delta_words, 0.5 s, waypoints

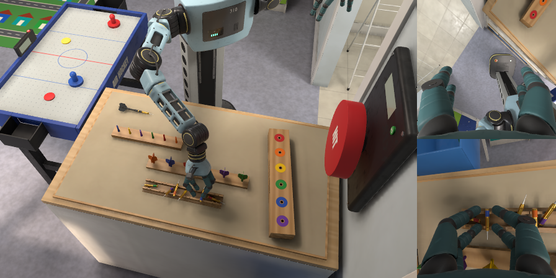R -31 1068 544, 6 89 -45, -96 18 23, 17, tips 19 -17 131, 19 17 131, -19 17 131, -19 -16 131. L 438 702 1073, 0 100 0, -90 0 -43, 112, tips 19 66 131, 19 -66 131, -19 -66 131, -19 66 131. Base. Camera 1142, 0 81 58, 100 0 0

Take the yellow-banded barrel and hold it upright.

R right 1 down 27 near 5 tipaway 0t500500500i500500500m500500500r500499500 L right 0 B500500500
